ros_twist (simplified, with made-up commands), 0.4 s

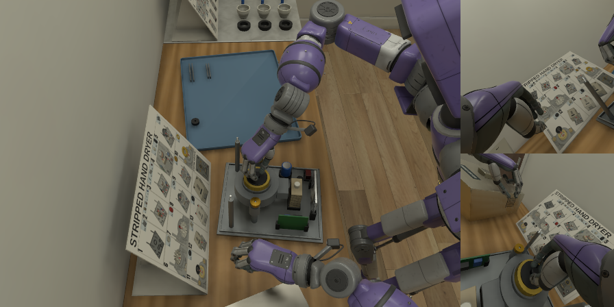R 501 -66 137, 1 3 -100, 83 56 3, 10, tips 16 35 124, 24 61 125, 6 60 125, -10 43 56. L 547 204 172, 54 -20 -82, -77 28 -58, 12, tips 15 -33 124, 23 -60 125, 6 -60 125, -10 -40 66. Base. Camera 570 589 1027, 0 -63 -78, -100 1 -1

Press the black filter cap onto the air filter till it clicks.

right_twist: {linear: {x: 0.000, y: 0.000, z: 0.000}, angular: {x: 0.00, y: 0.00, z: 0.00}}
right_gripper: {position: 0.016}
right_thumb: {thumb_x: -0.001, thumb_y: -0.023, thumb_z: 0.004}
right_index: {index_x: 0.002, index_y: 0.019, index_z: 0.003}
right_middle: {middle_x: 0.000, middle_y: 0.016, middle_z: 0.003}
right_ring: {ring_x: 0.000, ring_y: 0.000, ring_z: 0.000}
left_twist: {linear: {x: 0.000, y: 0.000, z: 0.000}, angular: {x: 0.00, y: 0.00, z: 0.00}}
left_gripper: {position: 0.012}
left_thumb: {thumb_x: 0.000, thumb_y: 0.000, thumb_z: 0.000}
left_index: {index_x: 0.000, index_y: 0.000, index_z: 0.000}
left_middle: {middle_x: 0.000, middle_y: 0.000, middle_z: 0.000}
left_ring: {ring_x: 0.000, ring_y: 0.000, ring_z: 0.000}
cmd_vel: {linear: {x: 0.000, y: 0.000}, angular: {z: 0.000}}
